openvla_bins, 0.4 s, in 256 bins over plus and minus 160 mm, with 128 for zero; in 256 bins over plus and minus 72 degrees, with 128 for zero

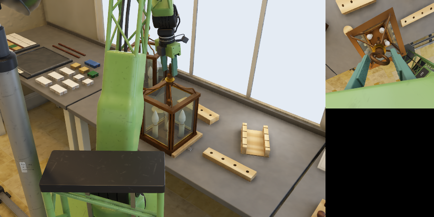R 30 -154 1484, 9 83 55, 62 39 -68, 55. Base. Camera 1029, 2 -84 -54

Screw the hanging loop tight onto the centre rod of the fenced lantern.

129 126 126 126 87 111 136 128 128 128
